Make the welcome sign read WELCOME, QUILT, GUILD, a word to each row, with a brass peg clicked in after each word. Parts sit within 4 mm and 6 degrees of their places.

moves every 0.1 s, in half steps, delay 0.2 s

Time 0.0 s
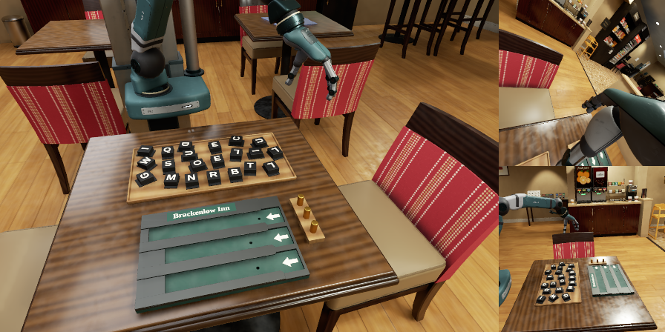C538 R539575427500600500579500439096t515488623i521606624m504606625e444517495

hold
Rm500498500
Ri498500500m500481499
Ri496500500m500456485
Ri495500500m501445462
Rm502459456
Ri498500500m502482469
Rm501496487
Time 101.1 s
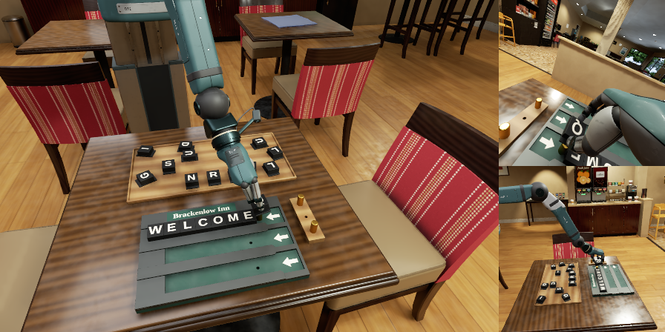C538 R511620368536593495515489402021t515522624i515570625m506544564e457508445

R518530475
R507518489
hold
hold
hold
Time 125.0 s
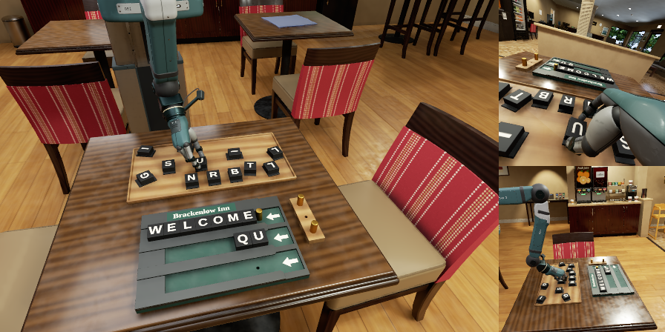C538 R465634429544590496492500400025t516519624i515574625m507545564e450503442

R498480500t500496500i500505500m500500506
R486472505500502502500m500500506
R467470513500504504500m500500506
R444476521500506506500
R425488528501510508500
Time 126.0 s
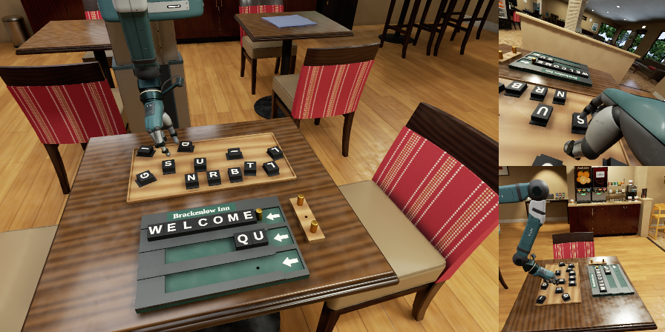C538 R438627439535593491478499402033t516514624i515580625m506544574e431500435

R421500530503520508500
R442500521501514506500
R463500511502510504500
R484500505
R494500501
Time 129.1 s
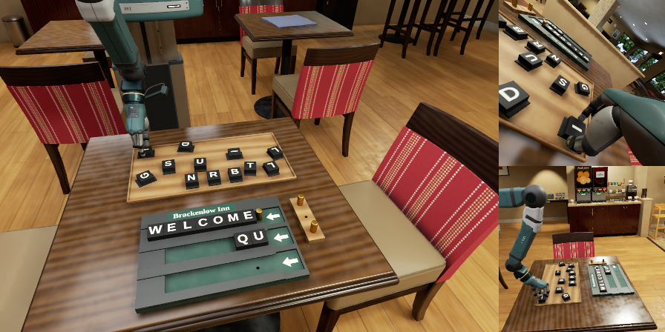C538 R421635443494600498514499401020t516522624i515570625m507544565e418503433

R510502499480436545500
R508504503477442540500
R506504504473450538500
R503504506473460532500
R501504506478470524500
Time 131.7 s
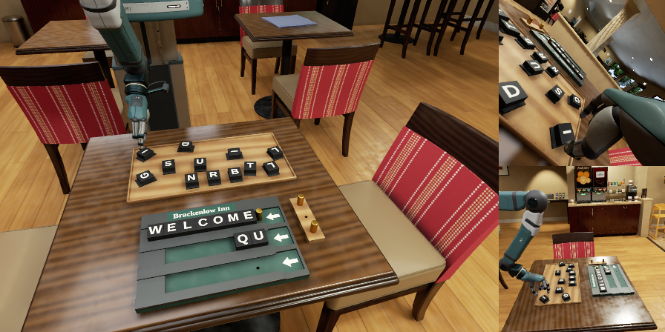C538 R420627443503598478502478402032t515514624i515580626m507543574e417509433

R488504505503564438500
R490502505502554448500
R492502505501542458500
R494502503500528472500
R496502502499518484500
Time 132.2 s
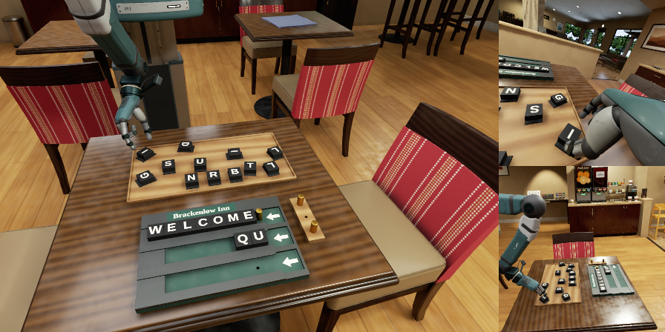C538 R419628444540586469443497418032t515514624i515580626m507543574e410513433

R498500500499508492500
hold
hold
hold
R500508500496502496500
R502514498493506491500
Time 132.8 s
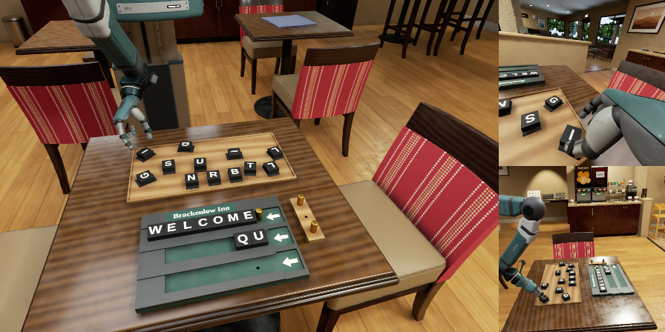C538 R419628444543584466438500421032t515514624i515580626m507543574e409515433

R504518498489510487500
R506518499485512483500
R504518496487510485500
R502518496491508489500t500501500i500499500
R502516498495504494500t500505500i500495500m500500499
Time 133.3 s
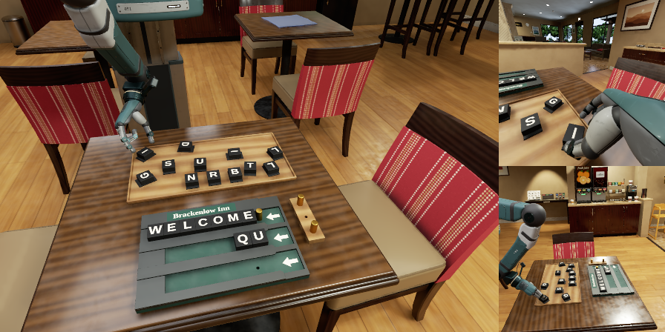C538 R420631443548575455432500427032t515514624i515580626m507543574e410525434

R500514500t500503500i500496500m500500501
R500510500t500504500i500496500m499500500
Rt500504500i500495500m500500501
R500502500t500504500i500494500
R500502500t500504500i500494500
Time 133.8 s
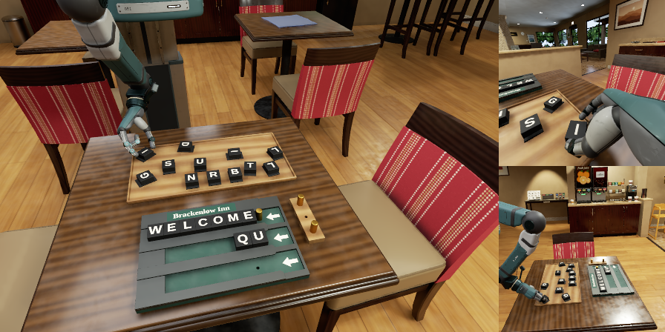C538 R420635442550572452431500428025t515519624i515574626m506543574e411529435

Rt500501500i500499500
Rt500503500i500496499m500500499
Rt500506499i500493498m500500497
hold
Rt500507499i501493499m500500497
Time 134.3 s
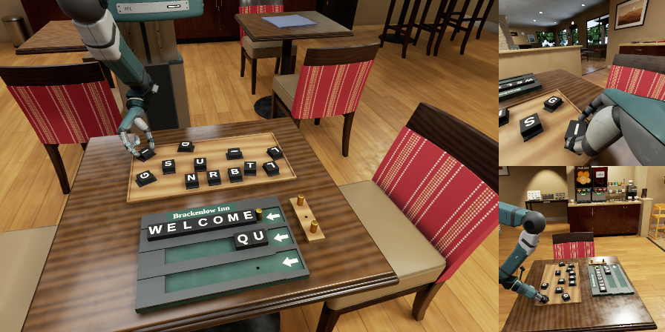C538 R420635442550572452431500428021t515521625i515570625m507543573e411529435

Rm500500497
R500498500m500500497
R506488495500496502500m500500497
R515472487500492502500
R530454472500486502500m500500497
R545444460500480504500
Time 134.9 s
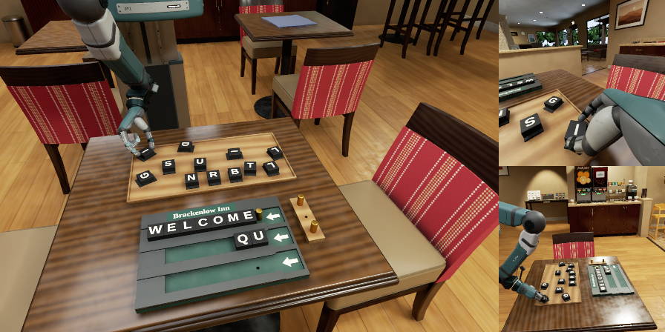C538 R422632441550573453433499426021t515521624i515570625m507543568e412526434

R565448443500474506500
R582460431499470508500m500501499
R601478416499466508500
R616492405499464510500
R627498396497464512500
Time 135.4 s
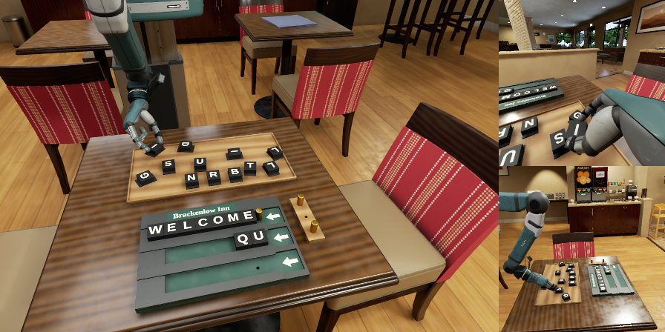C538 R437622429555575464449496414021t515521624i515570625m507544565e429504434

R633498393497466512500
R638498389497468512500
R638496389495470514500
R638498389495472514500
R635498391495476512500
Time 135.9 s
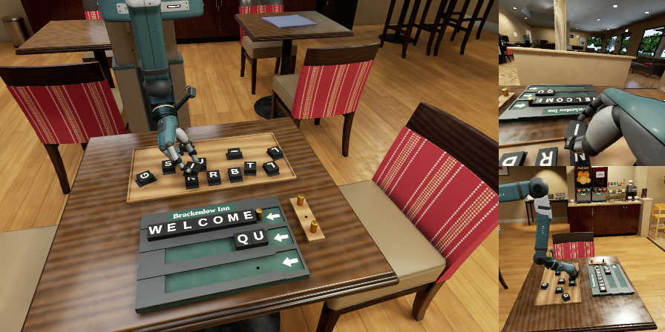C538 R474621399555581480481489402021t515521624i515570625m507544565e446496441

R629500396495478510500
R623500400495480510500
R608502411495484510500
R591504423495486508500
R569514440496490506500
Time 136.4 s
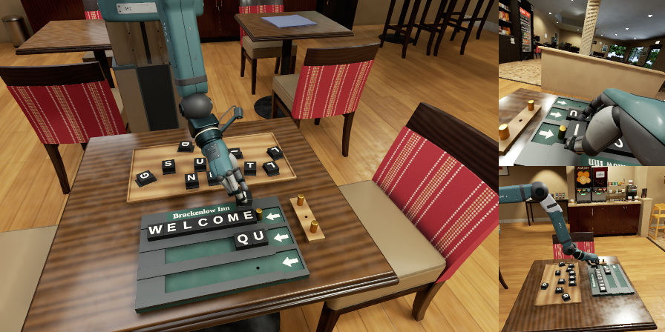C538 R507621373550586487501485401021t515521624i515570625m507544565e456505445

R552524452496492504500
R535528467
R520524480498498502500
R507514491
R500506496
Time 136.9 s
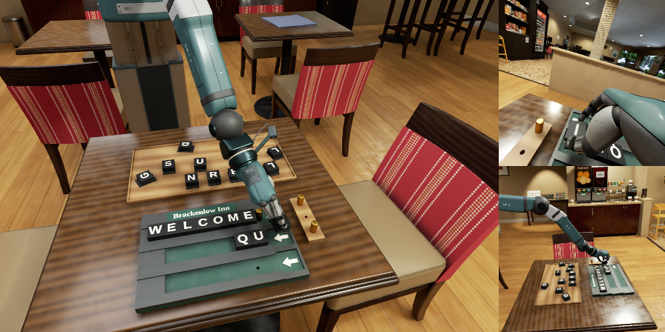C538 R520625362548587489508483402021t515521624i515570625m507544565e458522447

hold
hold
hold
R498500500
hold
R498500500
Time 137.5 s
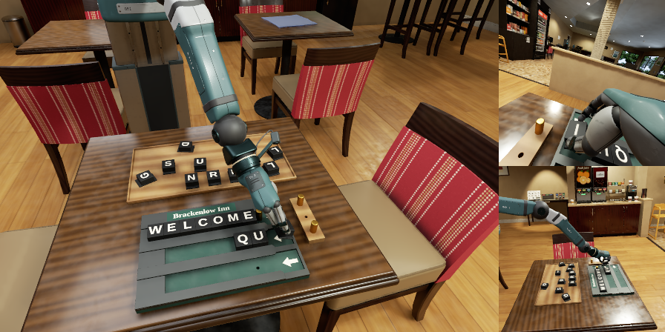C538 R521627361547587488509482402021t515521624i515570625m507544565e458524447

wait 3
R500508500502500500500
R498518498504502500500
R498520498
R498518500
R500510502
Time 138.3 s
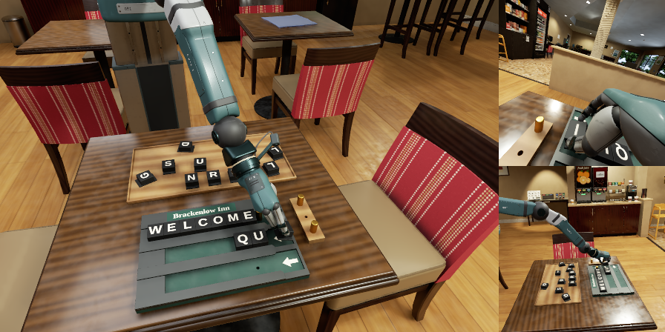C538 R520629361547588490508484402021t515521624i515570625m507544565e457527447

R500506504
R500500504502500500500
R500502504506500502500
R500502500510500505500
R500504496515502509500
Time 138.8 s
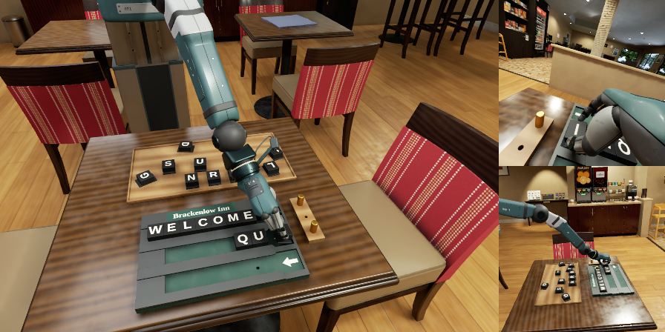C538 R520631362547588490508485401021t515521624i515570625m507544565e457528448

R497506494519502512500
R495508492517500511500
R495508494511500509500
R492506495507500507500
R490504495
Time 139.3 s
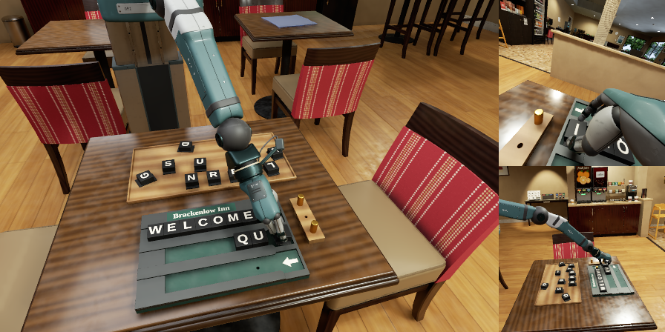C538 R520632361539592503508500400021t515521624i515570626m507544565e456534449

R490502495
R488502497500500502500
R482500497
R470500494500500504500
R459502491500500506500
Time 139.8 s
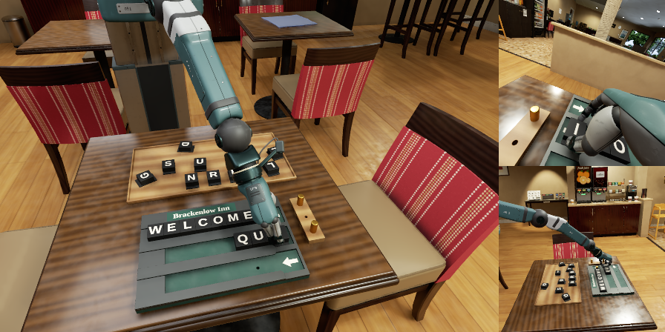C538 R518633360537593504508501400021t516521624i515570626m507544565e455533448

R457502490500500506500
R461502491500500506500
R471502492
R478502494500500504500
hold
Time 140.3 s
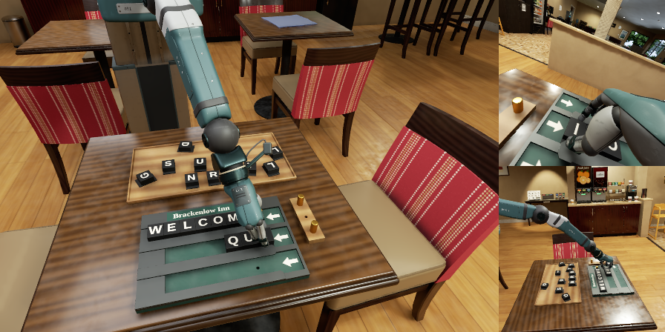C538 R508633358533594504508501400021t516521625i515570626m507544565e452528445

hold
R498502500
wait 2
Rt499505499i500495499
R502500500t500502500i500498500
R502486504500496502500t500499500i500501500
R503468508501492506500t500497500i500503500
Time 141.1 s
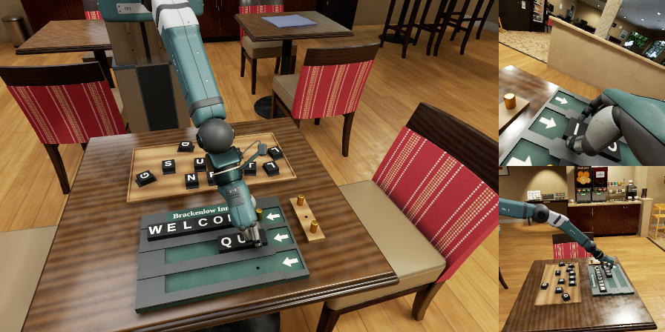C538 R506633358532595504508501400021t516521624i515570625m507544565e452528444

R507438515501484514500t500495500i500505500
R510412523502476520500t500494500i500508500m500499504
R515386533506466527500m500500506
R519372542507458533500m499500506
R522362552509446539500m499500505
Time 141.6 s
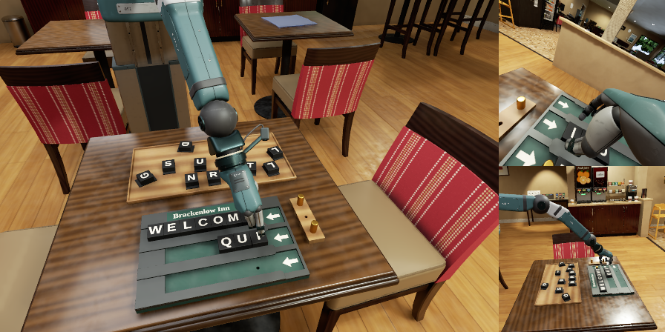C538 R507616363517598510524505403031t516515625i515578626m507543568e455507444

R523358562510434543500m500500504
R528362575514422547500
R531368583518410548500m500500501
R531386591520400548500
R530404597524394544500
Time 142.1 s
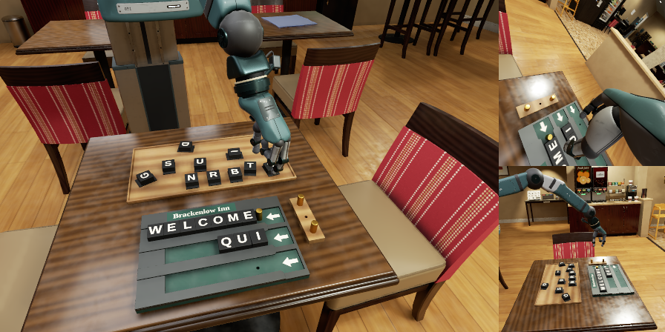C538 R511581380472595515569531435032t516514625i515579626m506544574e459481452

R528434601527390540500
R526458602531390537500
R524482602535388533500
R520494600540388527500
R516500600542390524500t499500500
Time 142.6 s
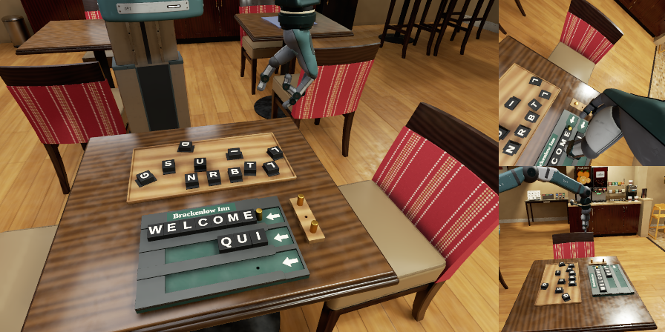C538 R516565402440579491578561514032t516514625i515579626m506544574e469480461

R514500597547392520500
R512500593551396516500
R511500587553404514500
R510498577551416510500
R509500567549426508500
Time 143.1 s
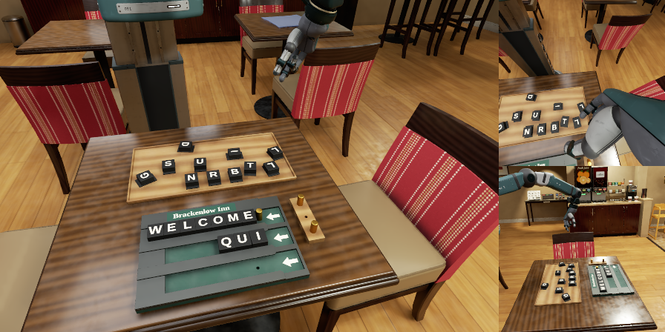C538 R521565425449578465515548586032t515514625i515579626m506544574e479486470

R508498555544440508500
R506500547540450507500
R505500537532462505500
R502500528526472502500
R501500518516482501500
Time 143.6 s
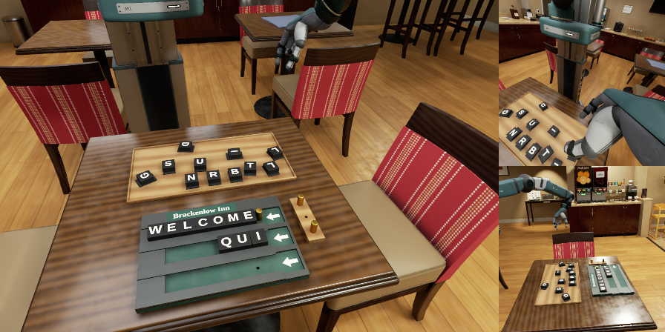C538 R524565441462589473459511591032t515514625i515579626m506544574e485493475

R501500510510490501500
R502500504506496500500
R500498502502498500500
hold
hold
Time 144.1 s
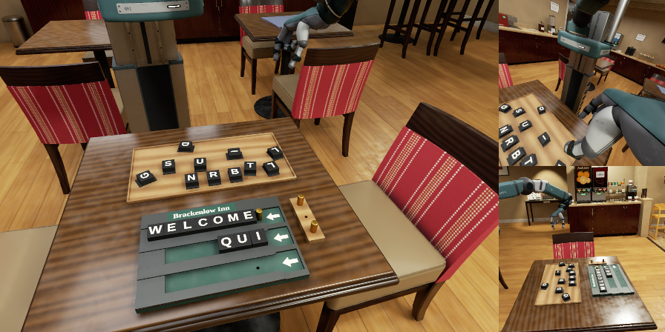C538 R525565445465591478448500585032t515514625i515579626m506544574e486495476

hold
R500506498e502510500
R500514498e500520498
R498524500e502526498
R500532500e500532500
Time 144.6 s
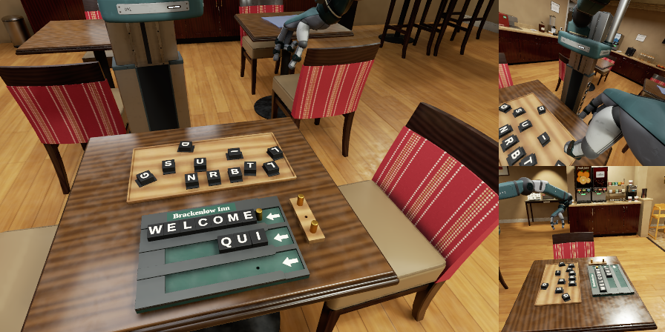C538 R524566445465591478448500585032t515514625i515579626m506544574e486497476

R500540500e500542500
R500548500e500550500
R500556500e502556500
R500558500e502554500
R498550500e500550500
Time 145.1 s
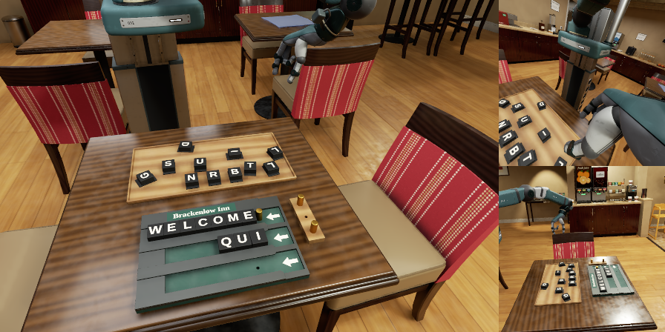C538 R525577445465591478448500585032t515514625i515579626m506544574e486508476

R498546500e500548500
R498546500e500548500
R500548500e500548500
R500546500e500548500
R500546500e500548500
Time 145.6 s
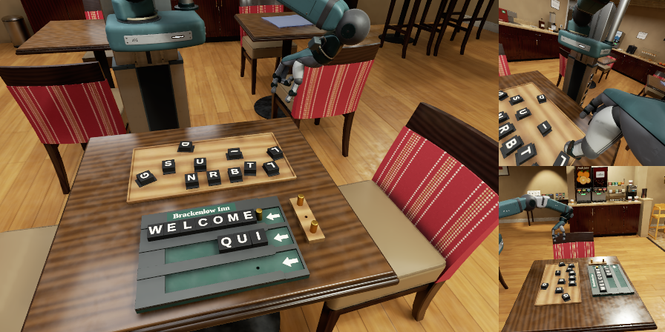C538 R524592445465591478448500585032t515514625i515579626m506544574e486520476

R500546500e500548500
R500550500e500550500
R500548500e500550500
R498546500e500548500
R498546500e500548500
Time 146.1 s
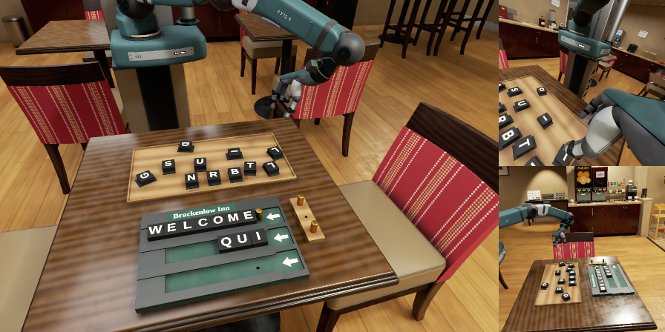C538 R525603445465591478448500585032t515514625i515579626m506544574e486533476

R500546500e500546500
R500544500e500546500
R500546500e500548500
R498548500e500548500
R500546500e500548500
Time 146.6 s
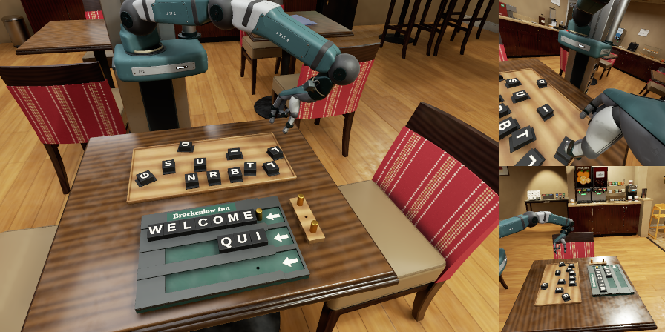C538 R524615445465591478448500585032t515514625i515579626m506544574e486545476

R500542500e500546500
R500538502e500542500
R498530500e500534500
R500520500
R500510500
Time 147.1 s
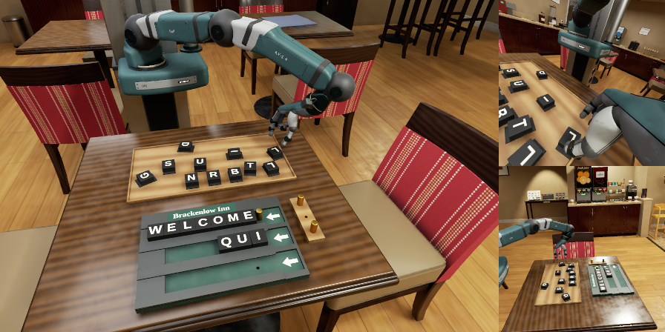C538 R524626445465591478448500585032t515514625i515579626m506544574e486556476

hold
R498502500
hold
hold
R498512498
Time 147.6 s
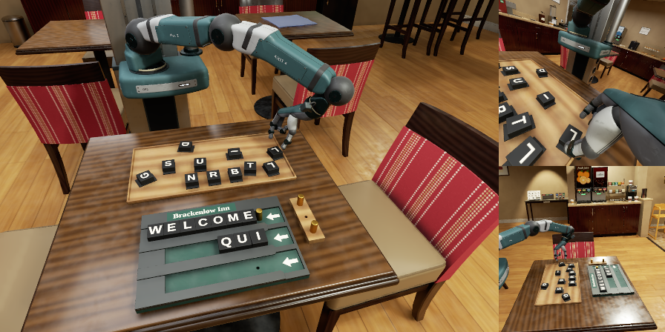C538 R524627445465591478448500585032t515514625i515579626m506544574e486557476

R496524498502500500500t500501500i500499500
R496530498t500505499i500495499m500500499
R496530498t500504500i500496500m500500501
R498524500t500504500i500497500m501500500
R500516500t500503500i500496500m500500501
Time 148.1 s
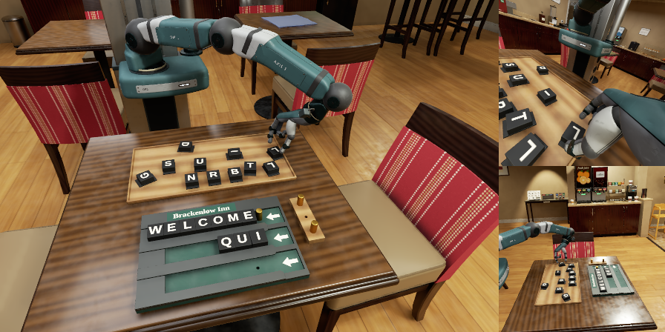C538 R524632445464591479448499585027t515517624i515576625m506544574e486560476

R500510500t500504500i500495500
Rt500504500i500495500
R500502500t500504500i500495500
Rt500501500i500498500
Rt500505499i500494499m500500498
Rm500500497
